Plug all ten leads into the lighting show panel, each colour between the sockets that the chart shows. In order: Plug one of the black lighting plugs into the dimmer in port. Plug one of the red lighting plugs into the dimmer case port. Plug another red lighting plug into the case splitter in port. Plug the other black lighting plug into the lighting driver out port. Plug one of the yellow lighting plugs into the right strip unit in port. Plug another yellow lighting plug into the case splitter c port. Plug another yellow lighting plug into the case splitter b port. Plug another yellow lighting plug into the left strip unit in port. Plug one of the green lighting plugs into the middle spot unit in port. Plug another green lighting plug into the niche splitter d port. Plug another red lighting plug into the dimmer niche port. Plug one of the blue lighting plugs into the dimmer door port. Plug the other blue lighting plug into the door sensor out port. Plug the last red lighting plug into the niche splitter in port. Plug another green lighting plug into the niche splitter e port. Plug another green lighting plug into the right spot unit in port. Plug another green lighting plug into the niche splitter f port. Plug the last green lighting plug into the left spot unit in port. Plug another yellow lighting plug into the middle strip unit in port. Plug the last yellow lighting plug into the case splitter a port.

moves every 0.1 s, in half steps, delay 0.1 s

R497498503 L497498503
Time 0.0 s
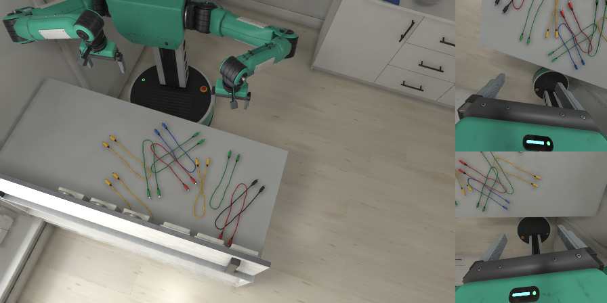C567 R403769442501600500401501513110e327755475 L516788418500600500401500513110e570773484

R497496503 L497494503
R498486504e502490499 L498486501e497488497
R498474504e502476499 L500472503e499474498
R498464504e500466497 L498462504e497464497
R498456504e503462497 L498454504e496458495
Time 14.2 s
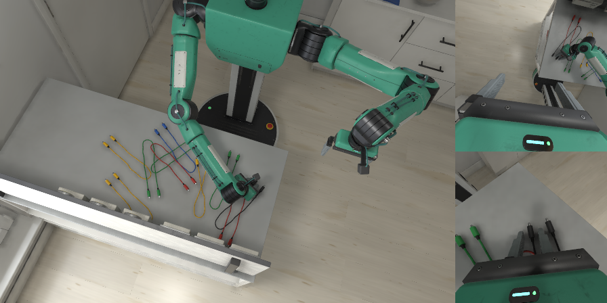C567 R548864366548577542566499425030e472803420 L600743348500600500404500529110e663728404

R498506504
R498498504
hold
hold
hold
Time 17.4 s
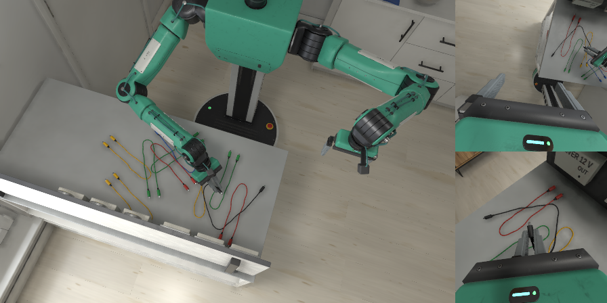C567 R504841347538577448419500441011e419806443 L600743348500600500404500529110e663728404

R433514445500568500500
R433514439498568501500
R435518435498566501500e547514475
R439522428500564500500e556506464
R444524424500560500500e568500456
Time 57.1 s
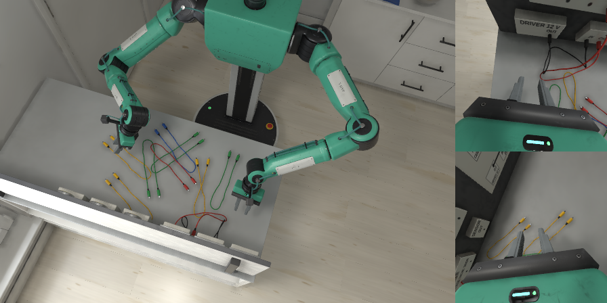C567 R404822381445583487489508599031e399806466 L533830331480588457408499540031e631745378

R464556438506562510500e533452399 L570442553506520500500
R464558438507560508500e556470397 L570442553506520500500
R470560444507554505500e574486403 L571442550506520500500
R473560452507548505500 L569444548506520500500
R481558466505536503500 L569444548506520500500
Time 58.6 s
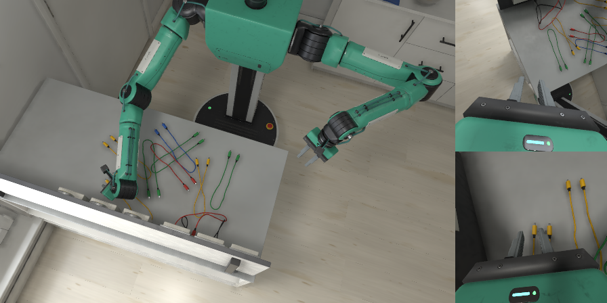C567 R393851360446576536556500583031e424798433 L584789366464591481438491578031e683747426

L504494505500502500500
L500498503
hold
hold
hold
R497500503 L497498503
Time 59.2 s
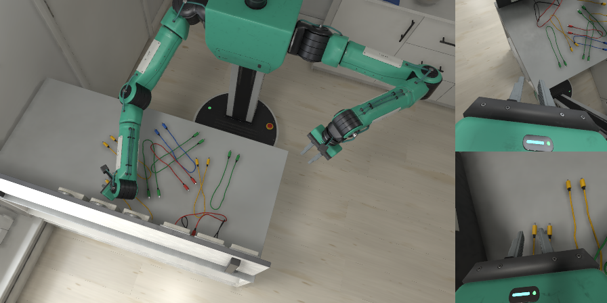C567 R393851360446576536556500583031e424798433 L586788366464591482439491579031e684748427

L495498504
R497498503 L495498504
hold
hold
hold
R495508510500504500500
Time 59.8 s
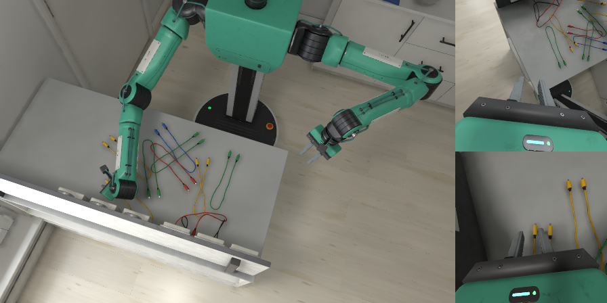C567 R392851360446576536556500583031e424798433 L585788367464592482439491579031e684747426

R490520516500508500500
R490532519502510499500
R492538518500510497500
R495538512499506498500
R497534508
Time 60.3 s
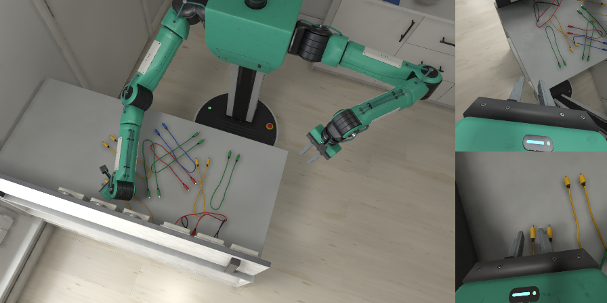C567 R390858363450577540561499579031e426800433 L585788367464591482439491579031e684747426

R498526504
R500516503
R500508503
hold
R498502504500502500500
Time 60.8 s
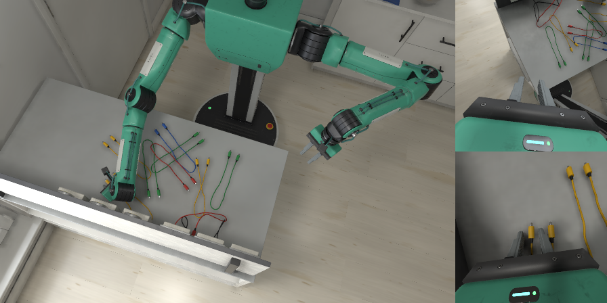C567 R390864363450577540562500578031e429801432 L585788367464591482439491579031e684747426

R498502504500502500469
R498502504500500500500
hold
hold
hold
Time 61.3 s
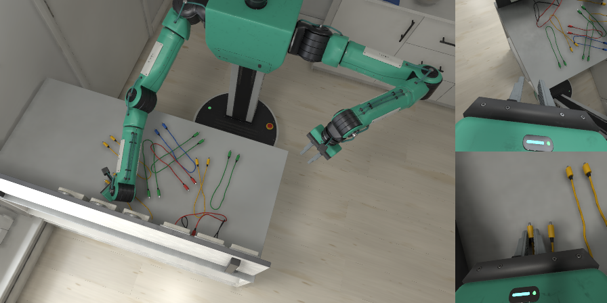C567 R390864363450576540562500578012e429801431 L585788367464591482439491579031e684747426

hold
R500480506500498500500
R504456505500494500500
R515436505500482500500e456498531
R532426509500466500500e442500543
R550424512500450500500
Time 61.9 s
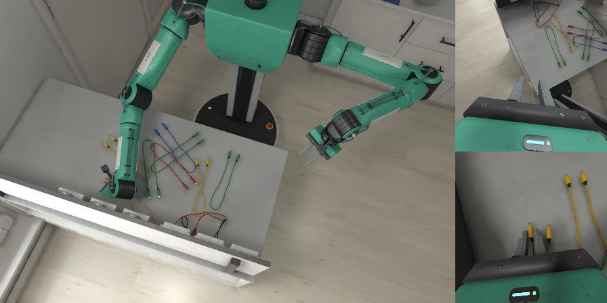C567 R393854363446576535554500584012e419802439 L585788366464592482439491579031e684747426

R563422508502440499500
R575428498502440499500
R583436485502444499500
R589442474501450502500e501480486
R593442466500454500500e509476474
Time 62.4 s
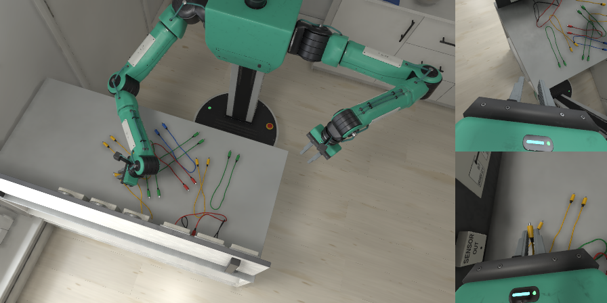C567 R412835362436577503504500600012e411800445 L585788367464591482439491579031e684747426

R593444461500456500500
R592450462500458500500
R592450459500458500500
R592450459500458500500e528474462
R592450459500458500500e528470462
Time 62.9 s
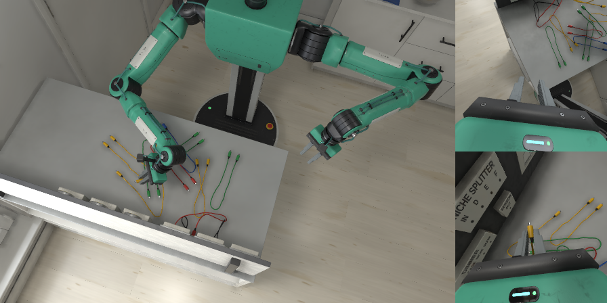C567 R437821351439576477464500593012e417794436 L585788367464592482439491579031e684747426

R595450459499458498500e531472462
R593450461500458497500
R593448458499458498500
R591450455500458500500
R588450452500456500500e538466464
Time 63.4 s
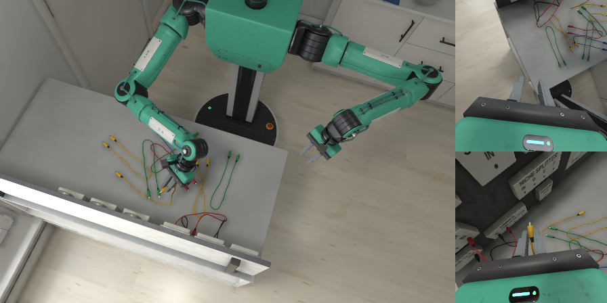C567 R463808339453577456431500573012e426787426 L585788367464592482439491579031e684747426

R580450440499452498500e533462468
R565458432499452498500e532466472
R536470429499458498500
R508484434499466498500
R491492447499474498500
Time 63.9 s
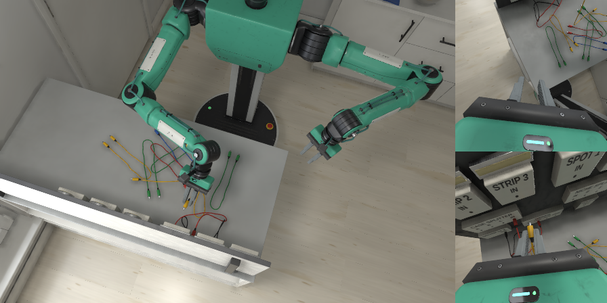C567 R480798323472577442409499542012e433780421 L585788367464591482439491579031e684747426

R487496464499484498500
R490498482500492500500
hold
hold
hold
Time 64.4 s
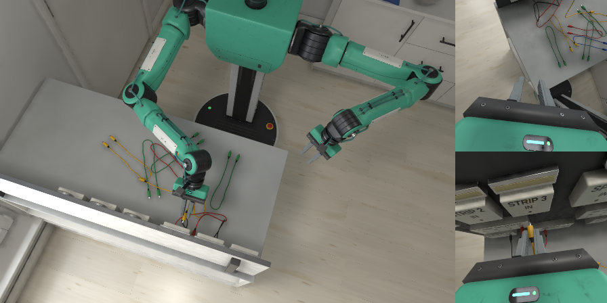C567 R478798314481577439404500529012e434778420 L585788367464591482439491579031e684747426

hold
hold
hold
R497498503
hold
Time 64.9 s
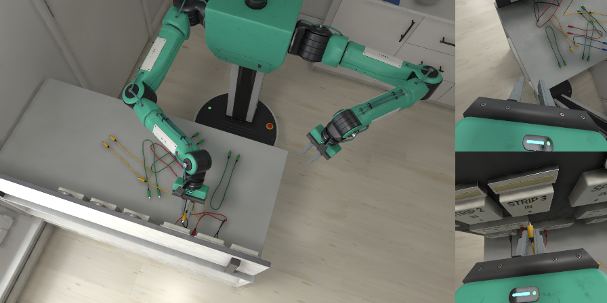C567 R478798314481577439404500529012e434778420 L585788367464591482439491579031e684747426

R498498504
R498498504
hold
hold
hold
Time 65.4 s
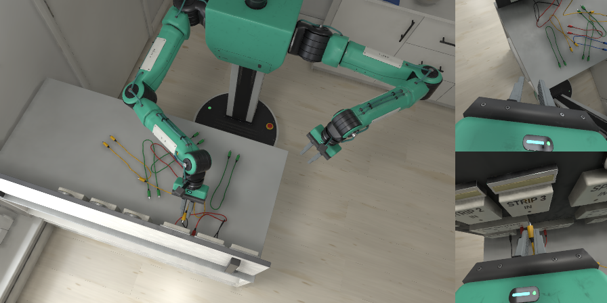C567 R478798314481577439404500529012e433778420 L585788367464591482439491579031e684747426

hold
hold
R493490495
R488482489
R488486486
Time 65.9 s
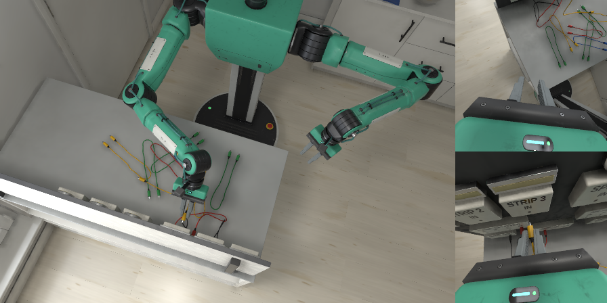C567 R477797313481577439404500529012e434777419 L585788367464591482439491579031e684747426

R491494487
R494496487
R494496487497500500500
R495496488
R495498488
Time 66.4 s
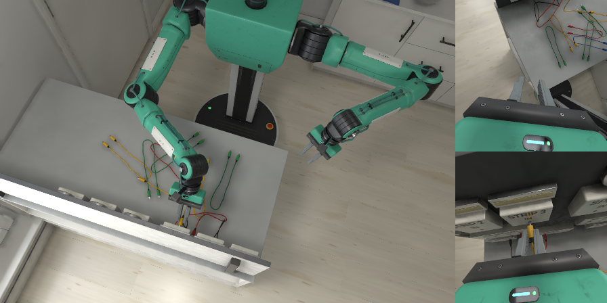C567 R475796309481577438404500529012e436776418 L585788367464591482439491579031e684747426

R495498488
R494498487
R494498487
R495498488
R495498491
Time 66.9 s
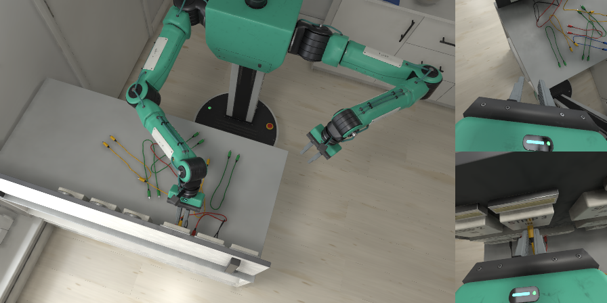C567 R475796307481577439404500529012e438775417 L585788367464591482439491579031e684747426

hold
hold
hold
hold
R497498497497500500500
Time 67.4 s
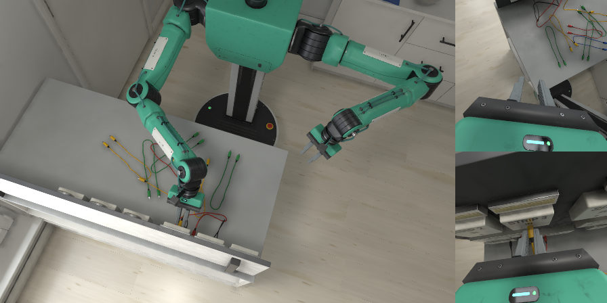C567 R475796307481577440404500529012e438775417 L585788367464591482439491579031e683747426

R498498504500500500515
hold
hold
hold
R501496510e498498501
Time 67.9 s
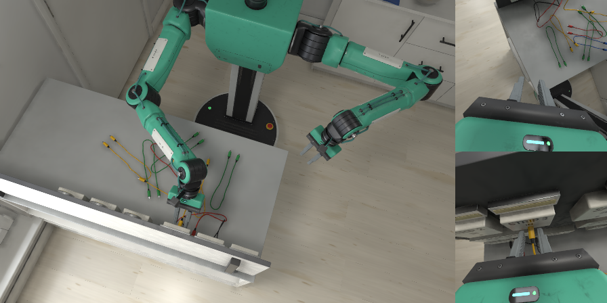C567 R475796307481578440404500529027e437775417 L585788366464592482439491579031e684747426

R506496524e488498505
R511490543500500500503
R516486563
R520486581500502500505
R518490596500508500500
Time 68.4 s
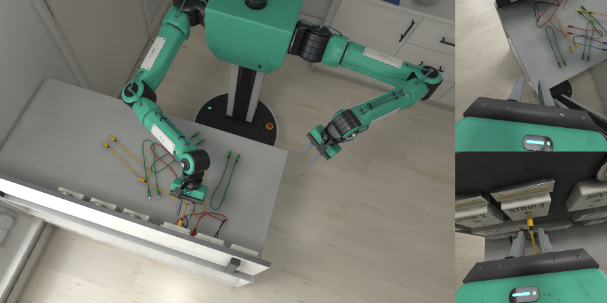C567 R478794317481577440404499530032e431777421 L585788366464591482439491579031e684747426

R508498603500518500500e470518521
R484520594502536499500e479522519
R458540580502552499500
R439556561500562500500
R430564548500568500500
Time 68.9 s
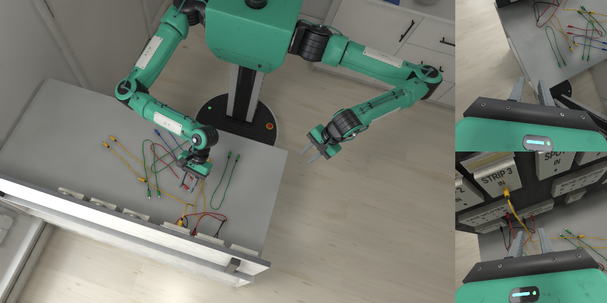C567 R474799341464577448418500557032e425784426 L585788367464591482439491579031e684747426

R428566545500570500500
R430566551501570502500e499520508
R436564564501568502500e471462504
R440562577500566500500e456424501
R439560585500566500500e456420504
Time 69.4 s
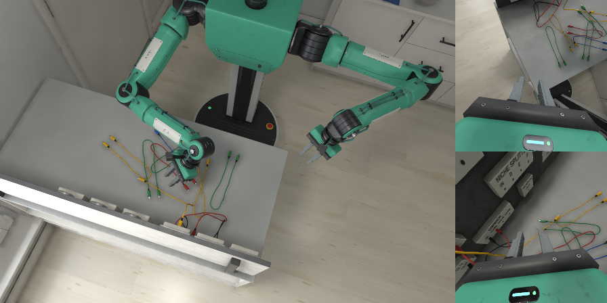C567 R458815352441577475461500592032e423786428 L585788366464591482439491579031e684747426

R441560584500566500500e468444507
R435560557502566499500e484480506
R427562527502566499500e497508505
R425566500502560499500e512504492
R433566484502550499500e526490478
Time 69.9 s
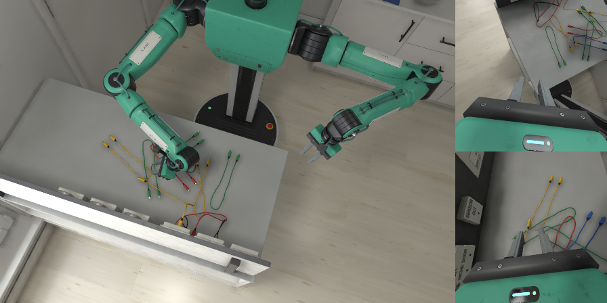C567 R439834368438577517527500596032e416776430 L585788367464591482439491579031e684747426

R451562484500534500500e527502482
R472558490497520500500e525524489
R487548498497508500500e519528494
R496536501
R500518503
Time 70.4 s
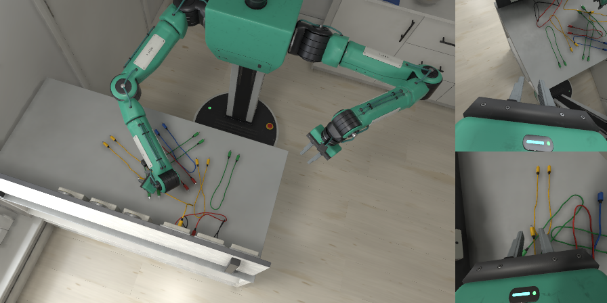C567 R430849365444576532549500587032e420779427 L585788367464591482439491579031e684747426

R500506503
hold
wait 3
R500498503
R501498502
hold
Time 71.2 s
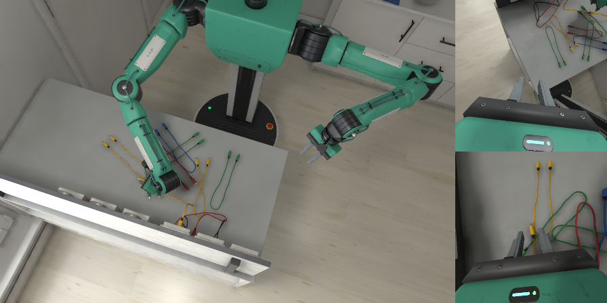C567 R430851365444577531549500587032e421780427 L585788367464591482439491579031e684747426

hold
hold
R491508508500500500492
R485518510
R481530512
R481536512500502500500
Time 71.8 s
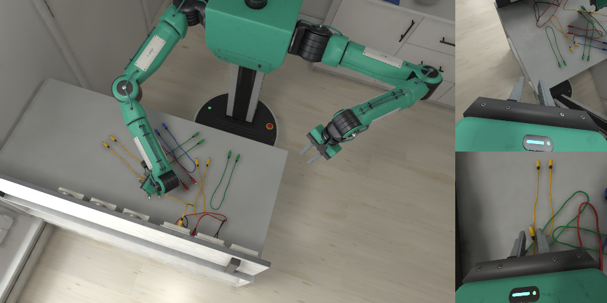C567 R428855366444577531549500587024e420782428 L585788367464591482439491579031e684747426

R487538509
R494536505
R500528503
R500520503
R498510504
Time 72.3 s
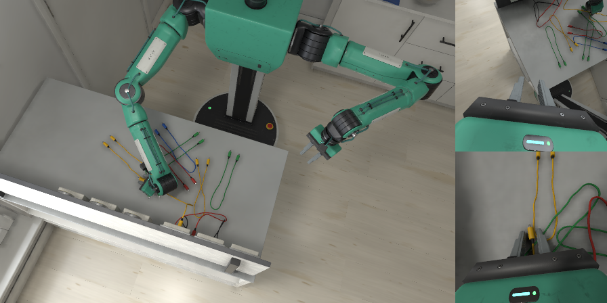C567 R426863367444576532550500587024e422786429 L585788367464591482439491579031e684747426

R498510504499498498476
hold
R496508501499500498500
hold
hold
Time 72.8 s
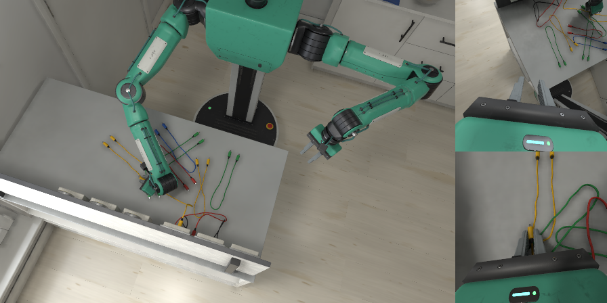C567 R426863368444576533549499587011e422787429 L585788367464591482439491579031e684747426

hold
hold
R497488500e498486494
R501464502500496500500
R514440507500488500500
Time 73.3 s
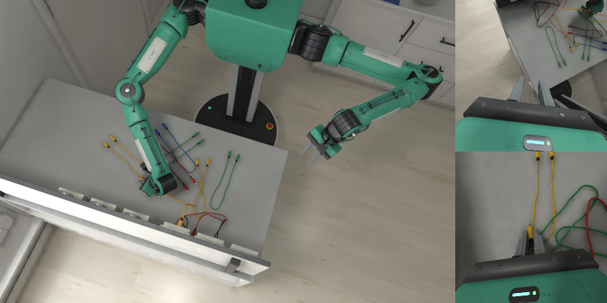C567 R426860367444576532548499588011e421784429 L585788366464592482439491579031e684747426

R530424513500478500500
R544414517500468500500
R553414517500462500500e480450502
R563420514500458500500e492436491
R572426509500456500500e507428481
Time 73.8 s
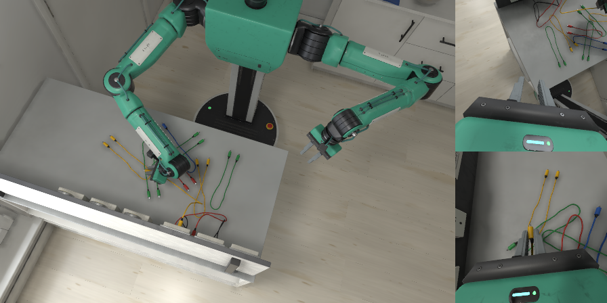C567 R439839370437576512519500598011e414770430 L585788367464591482439491579031e684747426

R582432505500456500500e519424476
R589438501500456500500e535432470
R594446495500458500500e542448469
R598454491500460500500e547464469 Le497494497
R599462488502460499500e550476469
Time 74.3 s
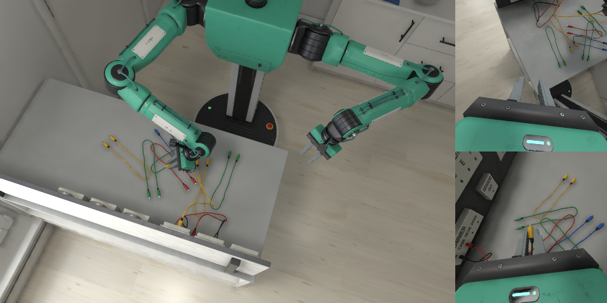C567 R464824369437576486479500598011e422754423 L585788367464592482439491579031e684747426

R602462482502460499500e551476471
R602464479500460500500e559478470
R602466477500460500500e560482471
R600472465499458498500e560486474
R593480448499458498500e560486477
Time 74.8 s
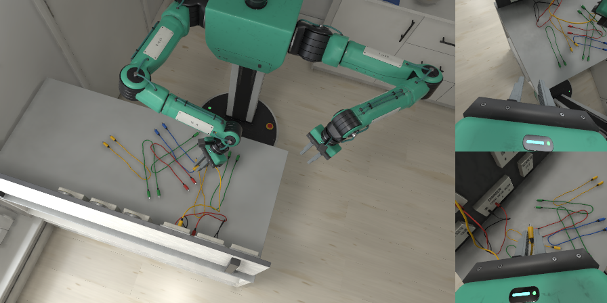C567 R492815362446576464444500583011e438748415 L585788367464591482439491579031e684746426

R577490427499460498500e557496479
R561500412499462498500
R542510399499466498500
R525518395499470498500
R514522395499472498500
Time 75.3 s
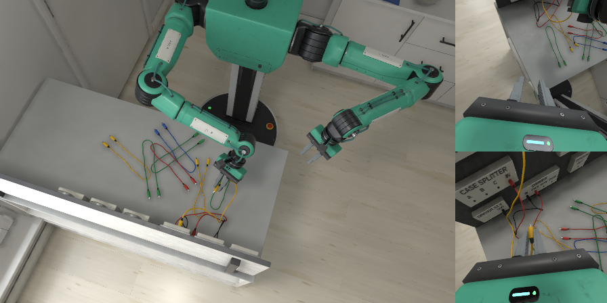C567 R507816338461577449420499560011e450751411 L585788367464592482439491579031e684746426

R508522394497470500500
R498522398497464500500
R485524404499462498500e511528498
R466522426499470498500 Le500504497
R454522450497480500500
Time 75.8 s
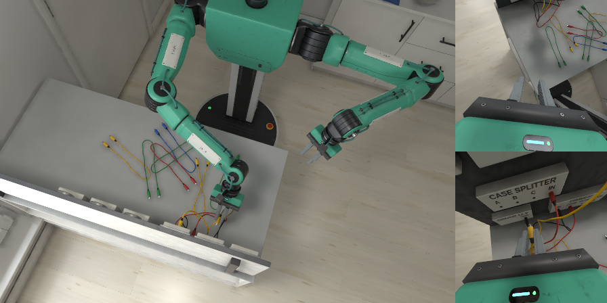C567 R506822312478577440406499534011e455758410 L585788366464591482439491579031e684746426

R452522470499490498500
R464512484
R480506496
R492500499
hold
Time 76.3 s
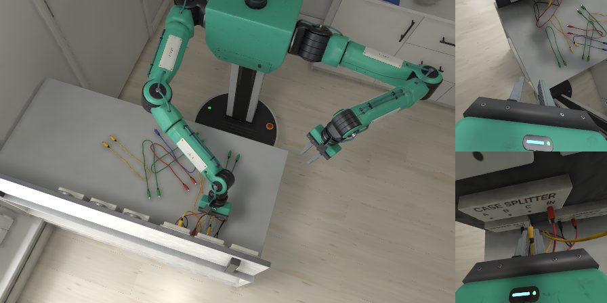C567 R499826307481577438404500529011e451761411 L585788367464591482439491579031e684747426

hold
R488488492491500502500
R480480480486500505500e503490500
R484482479489500502500
R491490484
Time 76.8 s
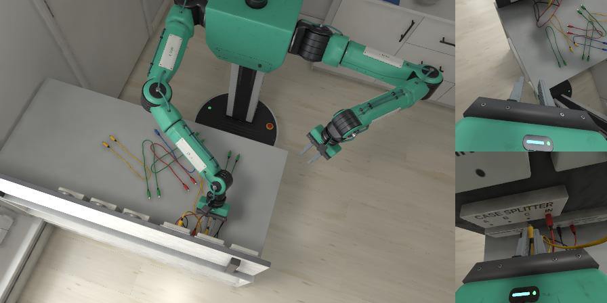C567 R497823303480572433404500529011e451760411 L585788367464591482439491579031e684746426

R494498487498500501500
R494498487
R494496487
R491498481
R488502481
